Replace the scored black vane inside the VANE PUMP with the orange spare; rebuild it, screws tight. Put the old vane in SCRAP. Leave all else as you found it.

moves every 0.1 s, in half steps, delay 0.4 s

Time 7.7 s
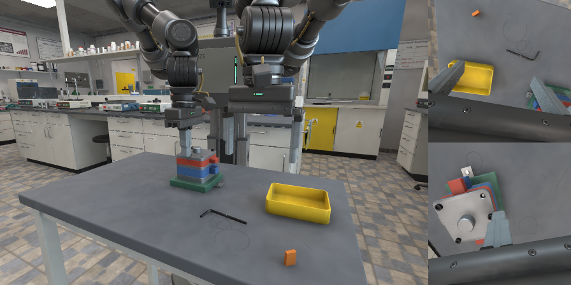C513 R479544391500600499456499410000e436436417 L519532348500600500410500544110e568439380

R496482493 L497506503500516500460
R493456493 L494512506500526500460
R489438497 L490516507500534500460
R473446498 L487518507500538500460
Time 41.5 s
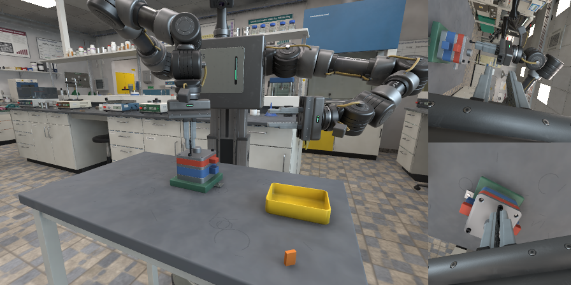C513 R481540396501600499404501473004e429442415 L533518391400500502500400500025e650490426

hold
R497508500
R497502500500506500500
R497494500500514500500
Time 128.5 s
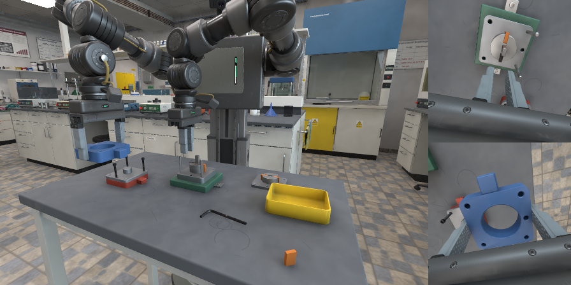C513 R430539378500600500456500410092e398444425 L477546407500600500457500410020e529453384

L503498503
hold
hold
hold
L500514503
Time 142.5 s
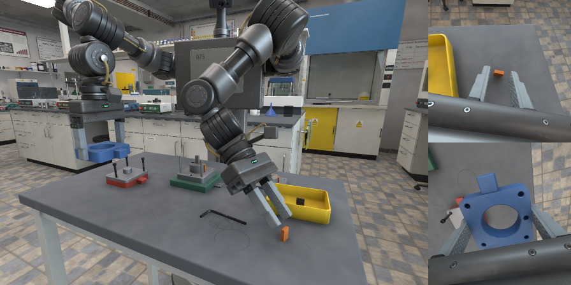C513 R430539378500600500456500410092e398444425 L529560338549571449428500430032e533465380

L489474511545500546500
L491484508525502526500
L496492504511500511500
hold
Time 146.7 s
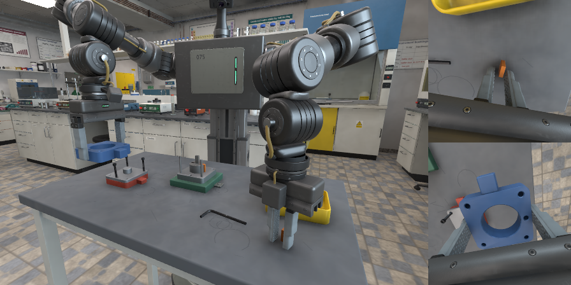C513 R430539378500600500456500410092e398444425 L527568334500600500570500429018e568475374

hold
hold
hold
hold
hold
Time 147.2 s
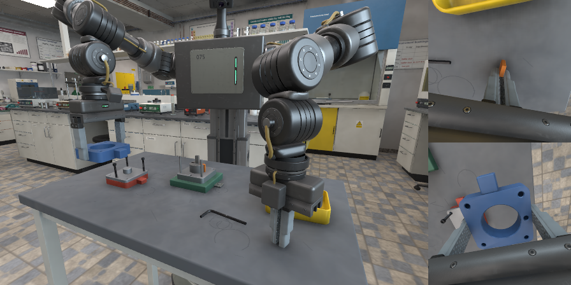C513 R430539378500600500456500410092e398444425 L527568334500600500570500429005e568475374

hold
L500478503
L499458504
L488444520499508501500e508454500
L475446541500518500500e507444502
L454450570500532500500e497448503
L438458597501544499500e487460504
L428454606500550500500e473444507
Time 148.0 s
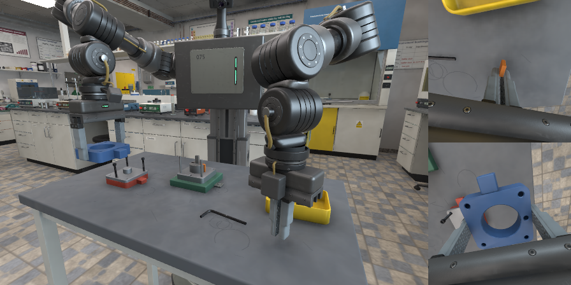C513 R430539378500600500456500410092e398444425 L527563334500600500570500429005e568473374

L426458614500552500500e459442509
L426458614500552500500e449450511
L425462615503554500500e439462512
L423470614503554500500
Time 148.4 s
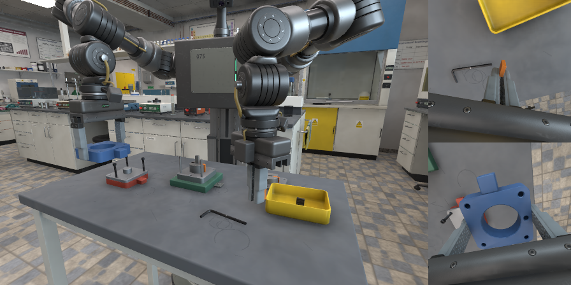C513 R430539378500600500456500410092e398443425 L516553350500600500550500413005e569463374

L422478615500554500500
R501492501 L422488618500554500500
L423494616500554500500
L431500604500548500500
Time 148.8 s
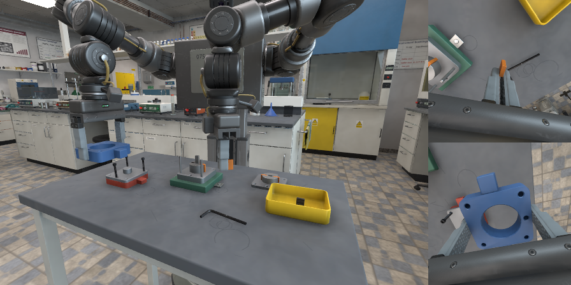C513 R430539378500600500456500410092e398444425 L501545372500600500515500401005e559452376

L441506591501542501500
L462522562503528500500e440512522
L480536534501516501500
L493540513
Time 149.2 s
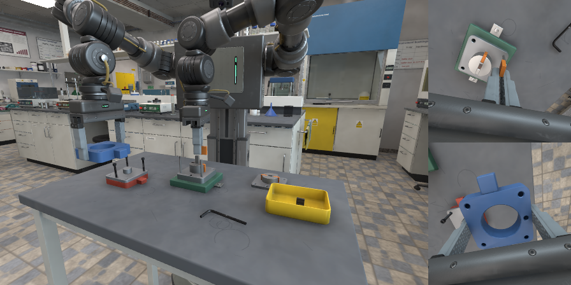C513 R430539378500600500456500410092e398444425 L485543396500600499476499403005e541449380

L500536503
L501520501
L501506501
hold
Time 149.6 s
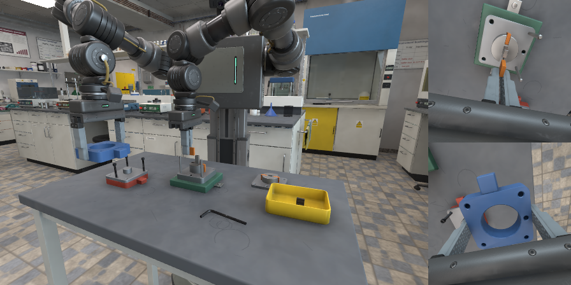C513 R430539378500600500456500410092e398444425 L477548407500600500459500409005e528452385

hold
L501502501
L500504500
L501506501
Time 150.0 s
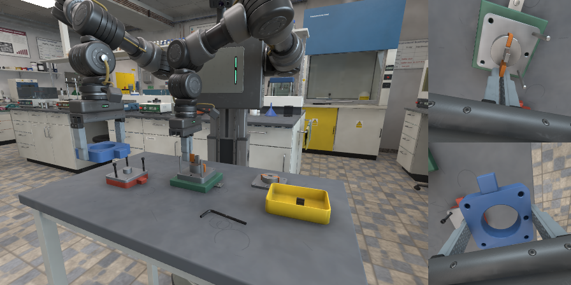C513 R430539378500600500456500410092e398443425 L477552407500600500459500409005e527456384

L501504501
hold
hold
hold
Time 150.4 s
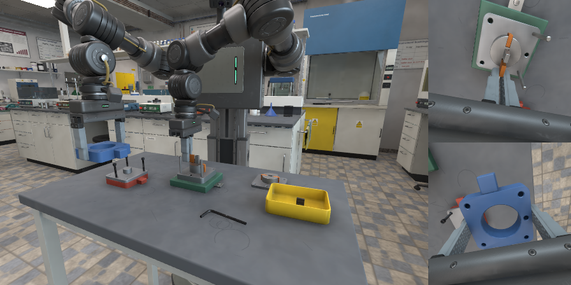C513 R430539378500600500456500410092e398444425 L477553407500600500459500409005e527456384

L501508501
L500516503
L500522503
L501522501
L504516501
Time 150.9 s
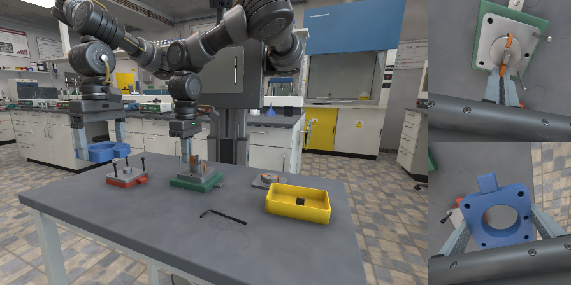C513 R430539378500600500456500410092e398444425 L477553407500600500459500409005e527457384

L504508501
L504502501
hold
hold
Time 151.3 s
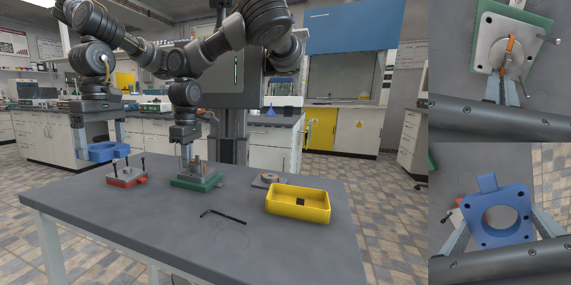C513 R430539378500600500456500410092e398444425 L477558407500600500459500409005e526460384

L501500501499500499510
hold
L501498501500500500500
L501498501
L501496501
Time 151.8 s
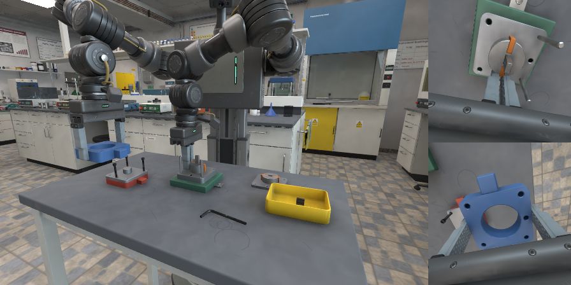C513 R430539378500600500456500410092e398444425 L478559407499600500459500409005e527461384

L501482501
L501462501
L503440503
L506430503500504500540e514442506
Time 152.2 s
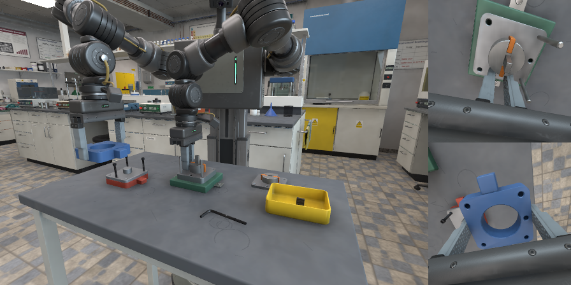C513 R430539378500600500456500410092e398444425 L478559407500600500459500409015e526461384

L518438499500514500540
L531456498500522500540
L544478496500530500540
L551492495500536500540
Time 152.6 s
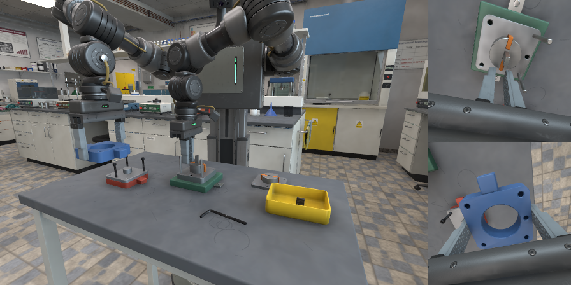C513 R430539378500600500456500410092e398444425 L478554407500600500459500409015e528456384

L555500494500542500540
L554500495500540500537
L555500497500540500500
L555498497499540499500
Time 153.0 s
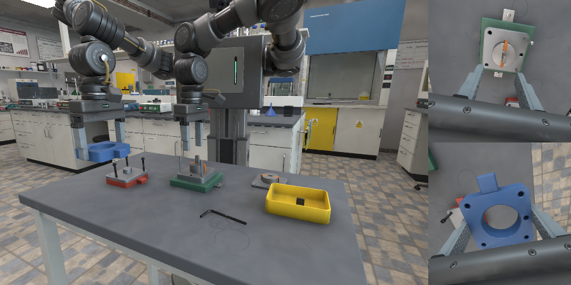C513 R430539378500600500456500410092e398444425 L483542406500600500447500415059e534447383

L554498495499540499500e545486492
R504492504 L554498495500540500500
R518492510 L554500495501540499500
R539492518 L554500495500540500500
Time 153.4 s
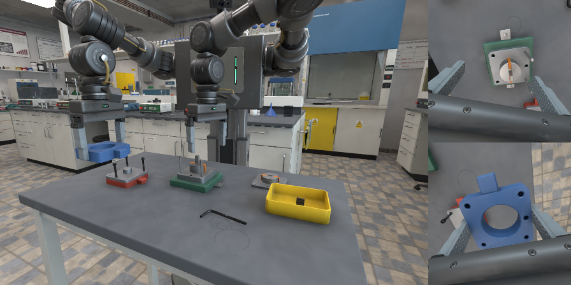C513 R430539378500600500456500410092e398444425 L494543405499600500424500434110e544446380

R567490529 L554498495500540500500
R589490539 L557498495500540500500
R601490547 L557500495499540499500
R603492548 L557502495499538499500
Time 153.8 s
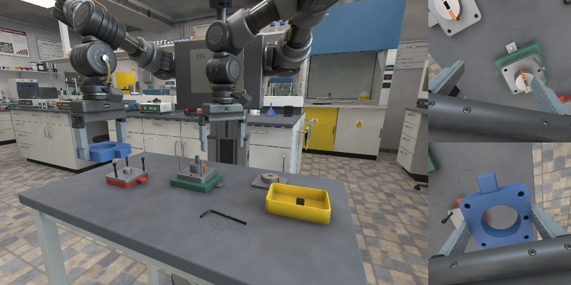C513 R430539378500600500456500410092e398443425 L504542404500600500410500456110e554445379

R603492548e555494480 L554508495500538500500
R601492547501500499500e564494480 L554516495500540500500
R604492547e570494480 L554526495500540500500
R600492545e571496481 L554534495500540500500
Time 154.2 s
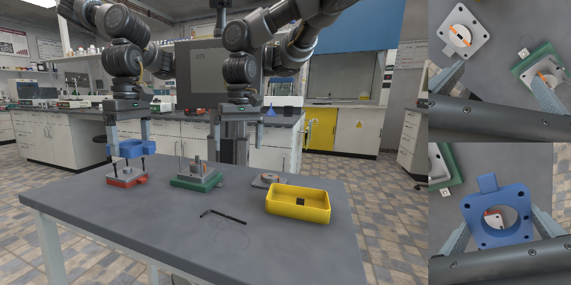C513 R445539385500600500456500410092e405443422 L515542402500600500401500483110e565445378

R589498542e568502484 L552542496500540500500
R574506536e562508487 L551546495500538500500
R548518523e544518488 L538538496499528499500
R524522510e524518490 L524526499499518499500
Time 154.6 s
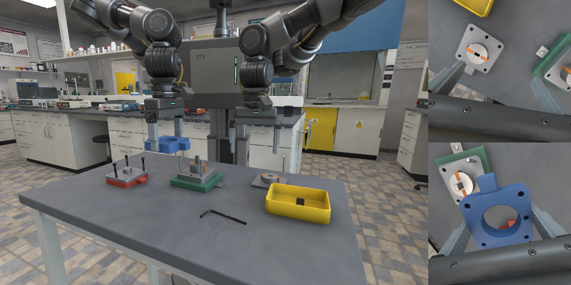C513 R469538395500600500456500410092e418443418 L528546401500600500401500515110e576448377

R504516504e510510496 L510512502
Re500502500 L501504501500502500500
hold
hold
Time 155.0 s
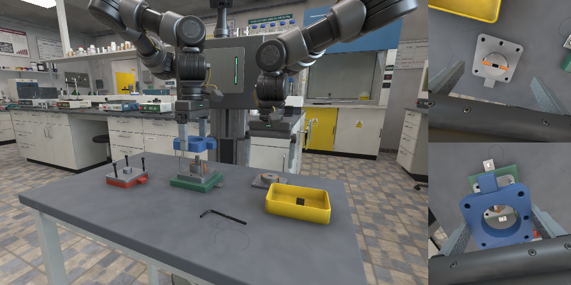C513 R484541402500600500456500410092e430445414 L538554399500600500408500540110e586456377

hold
hold
hold
L497500500
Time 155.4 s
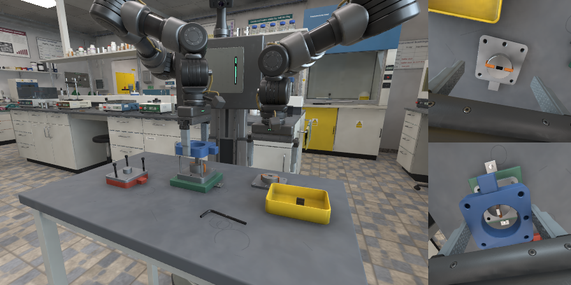C513 R485544403500600500456500410092e431447413 L539556399500600500410500543110e587458377

hold
hold
L501498501
hold
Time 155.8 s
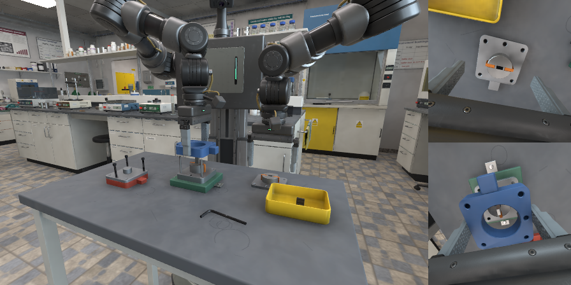C513 R485544403500600500456500410092e431447414 L539556399500600500410500543110e587458377

R501496501 L501506501
R501500501 L501518501
R500500503 L501532501e493524496
L500542500e494532494
R500496503 L499544501e494534494
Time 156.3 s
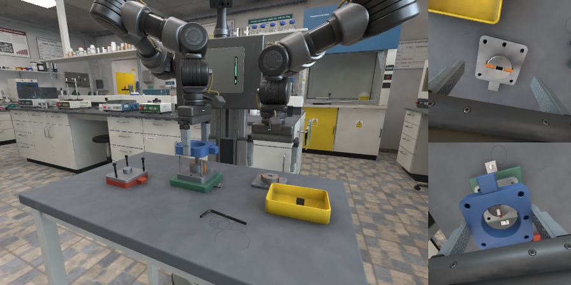C513 R485544403500600500456500410092e431447414 L539556399500600500410500543110e587458377

R501498501 L500538503
R501502501 L500524503500502500460
R500506500 L501510501500502500460
R500512503 L500502500500500500460
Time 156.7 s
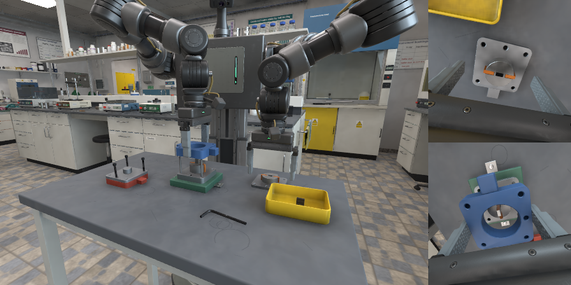C513 R485545403500600500456500410092e431448413 L539564399500600500410500543110e586463376

R500520503 L500500500500498500460
R500526503 L500500503500500500490
R500528503 L500500503500500500490
R500526503 L501500501500500500490
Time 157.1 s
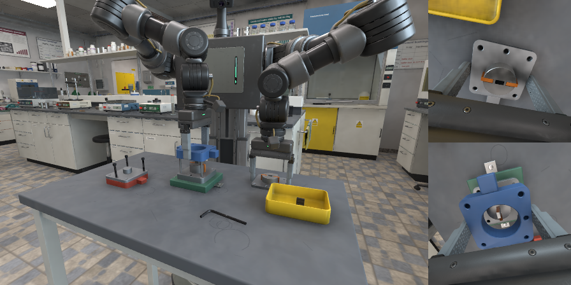C513 R485546403500600500456500410092e431449413 L539568399500600500410500544093e586468376

R500520503
R500516503
R500512503
R500506503
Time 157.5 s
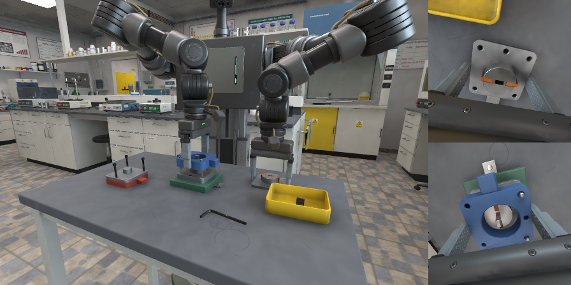C513 R485554403500600500456501410092e432454412 L539568399500600500410500544090e586468376

hold
hold
R500500503500500500518
hold
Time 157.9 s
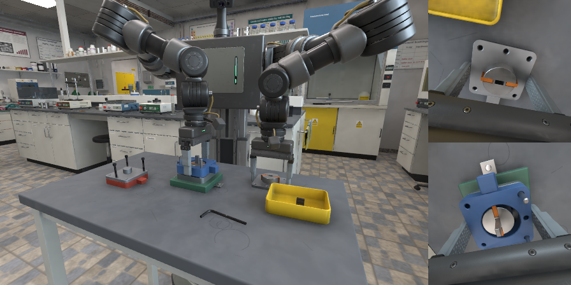C513 R485558403500600500456500410092e432458411 L539568399500600500410500544090e586468376

hold
hold
hold
R500500500 L499500501
R500498500 L499496501
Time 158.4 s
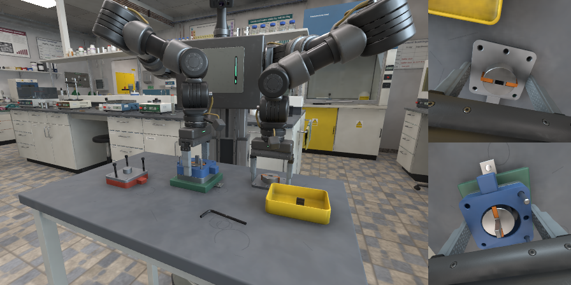C513 R485558403500600500456500410096e432458411 L539568399500600500410500544090e586468376

R500480500 L500480500
R499458501 L499460501
R491434503e487444513 L490436501
R476424504e473436518 L479418504
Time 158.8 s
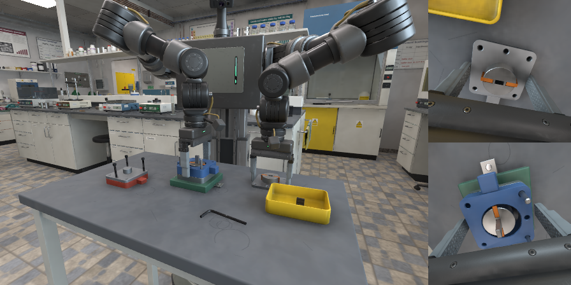C513 R485559403500600500456500410110e432458411 L539568399500600500410500544090e586468376

R445440506e446448522 L453414504
R415468507 L425422506
R392488507 L404436504
R381498507 L394446506
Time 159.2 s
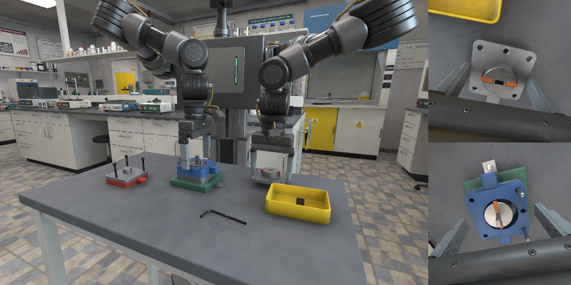C513 R485551403500600500456500410110e431452412 L539562399500600501410500544090e586462376

R381502510 L394462508e399464511
R384504510 L392472510499500501500
R387508510 L392480510
R391514508e414506550 L391484508
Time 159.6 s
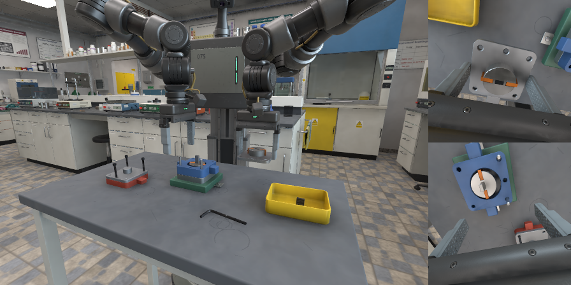C513 R470542404500600500456500410110e416445417 L526546400500600500410500544090e574449377

R411518509e434508542 L401494507
R438514505e459504529 L416502506
R469506502e479506515 L448514504
L476524501
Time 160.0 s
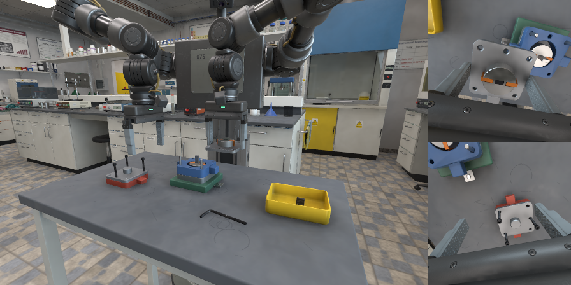C513 R445543405500600500456500410110e395445426 L503541402500600500410500544090e553444379

L496518501
hold
R501500501 L501496501
hold
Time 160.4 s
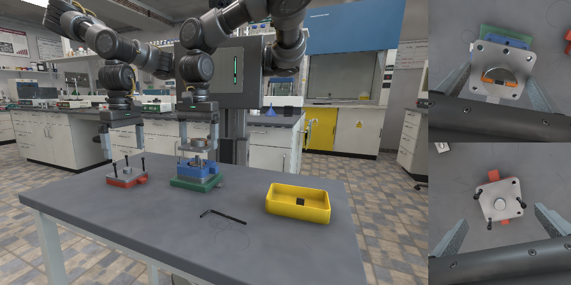C513 R431546407501600500456500410110e385447433 L485542403500600500410500544090e537445383

R500502503
R500516500 L504498501
R501534499
R503550500 L503498503
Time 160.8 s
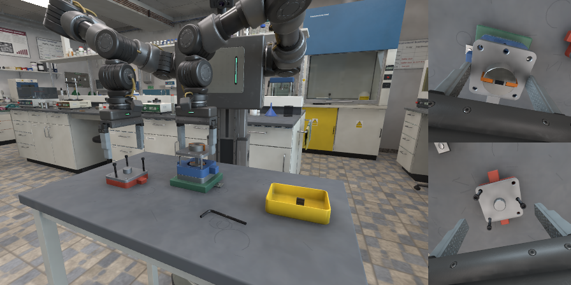C513 R431546406500600500456500410110e385447433 L485545403500600500410500544090e536448383

R501558501
R500560503 L500500503
R499558501 L499502501
R500552500 L500504500
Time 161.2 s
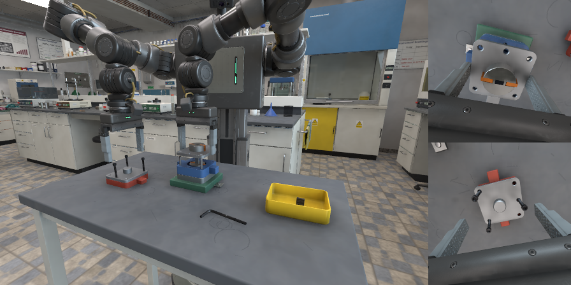C513 R431550406500600500456500410110e385450432 L485545403500600500410500544090e536448382

R500544500 L500504500
R501526501 L501504501
L501502504
hold
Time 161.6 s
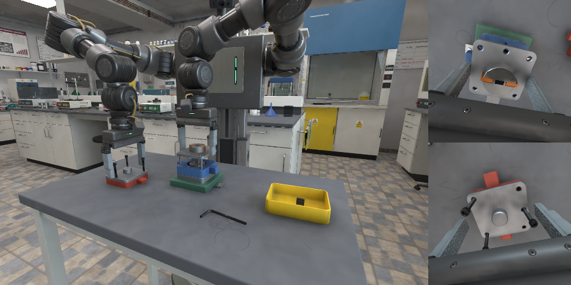C513 R431562407500600500456500410110e385459429 L485546403500600500410500544090e536449382

hold
hold
hold
hold
